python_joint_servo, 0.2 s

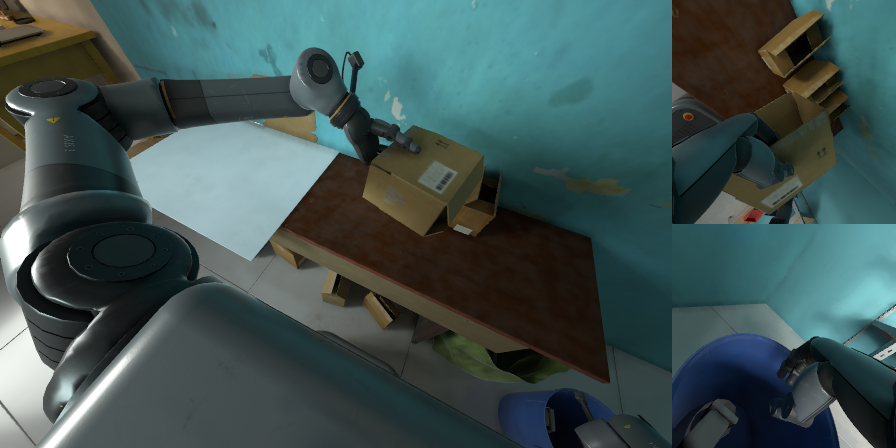R joints 15 53 -64 33 -163 31 -56, 305 -688 278, 1 -18 -98, 17 -97 18, 30, tips 17 24 123, 26 70 124, 6 70 124, -15 70 121. L joints 59 83 -62 109 -43 50 -74, 508 61 855, 2 -100 -2, -13 -2 99, 0, tips 17 -41 123, 24 -54 124, 6 -53 124, -13 -50 121. Torso joints 394. Camera 114 32 1137, 51 25 -82, 44 -90 0
right.servo_j([0.266, 0.928, -1.110, 0.568, -2.841, 0.545, -0.981])
right.gripper.move(0.030)
right.move_thumb(0.017, 0.024, 0.123)
right.move_index(0.026, 0.070, 0.124)
right.move_middle(0.006, 0.070, 0.124)
right.move_ring(-0.015, 0.070, 0.121)
left.servo_j([1.021, 1.448, -1.074, 1.906, -0.744, 0.867, -1.290])
left.gripper.move(0.000)
left.move_thumb(0.017, -0.041, 0.123)
left.move_index(0.024, -0.054, 0.124)
left.move_middle(0.006, -0.053, 0.124)
left.move_ring(-0.013, -0.050, 0.121)
torso.move(0.394)

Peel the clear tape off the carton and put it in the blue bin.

right.servo_j([0.272, 1.013, -1.182, 0.699, -2.803, 0.595, -0.933])
right.gripper.move(0.040)
right.move_thumb(0.017, 0.016, 0.123)
right.move_index(0.027, 0.078, 0.124)
right.move_middle(0.006, 0.077, 0.124)
right.move_ring(-0.016, 0.077, 0.121)
left.servo_j([1.020, 1.448, -1.073, 1.906, -0.743, 0.866, -1.291])
left.move_thumb(0.023, -0.068, 0.110)
left.move_index(0.023, -0.037, 0.116)
left.move_middle(0.006, -0.046, 0.121)
left.move_ring(-0.013, -0.047, 0.119)
